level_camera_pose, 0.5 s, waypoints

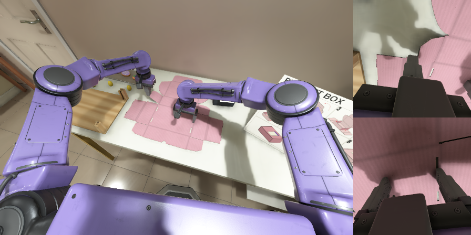R 45 602 402, 0 100 0, 95 0 -30, 94. L -164 558 546, -1 100 1, 96 1 -29, 0. Base. Head 7 56. Camera 617, 0 83 56, 100 0 0
R511651351500600500595500470094 L459639386499600501596501471000 B500500500 E500500

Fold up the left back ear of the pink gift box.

R511652350500600500595500470094 L477635381499600501596501470000
